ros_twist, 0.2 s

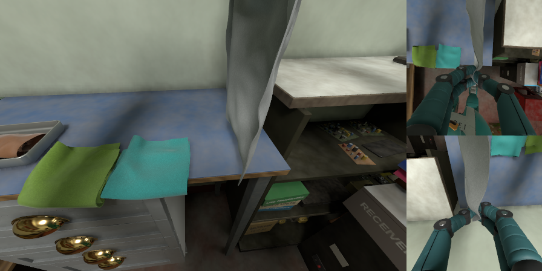R 530 -83 1125, 21 0 -98, 0 100 0, 0, tips 0 -4 145, 12 1 145, -12 4 149. L 319 -83 1123, 38 0 -92, 1 -100 0, 0, tips 0 4 145, 12 -5 148, -12 -2 144. Base. Head -6 40. Camera 193 -9 1054, 76 -8 -64, -10 -100 0

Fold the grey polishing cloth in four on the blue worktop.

right_twist: {linear: {x: 0.004, y: -0.049, z: -0.011}, angular: {x: 0.00, y: 0.00, z: 0.00}}
right_gripper: {position: 0.000}
right_thumb: {thumb_x: 0.000, thumb_y: 0.000, thumb_z: 0.000}
right_index: {index_x: 0.000, index_y: 0.000, index_z: 0.000}
right_middle: {middle_x: 0.000, middle_y: 0.000, middle_z: 0.000}
left_twist: {linear: {x: 0.000, y: -0.050, z: -0.009}, angular: {x: 0.00, y: 0.00, z: 0.00}}
left_gripper: {position: 0.000}
left_thumb: {thumb_x: 0.000, thumb_y: 0.000, thumb_z: 0.000}
left_index: {index_x: 0.000, index_y: 0.000, index_z: 0.000}
left_middle: {middle_x: 0.000, middle_y: 0.000, middle_z: 0.000}
cmd_vel: {linear: {x: 0.000, y: 0.000}, angular: {z: 0.00}}
head: {pan: 0.00, tilt: 0.00}
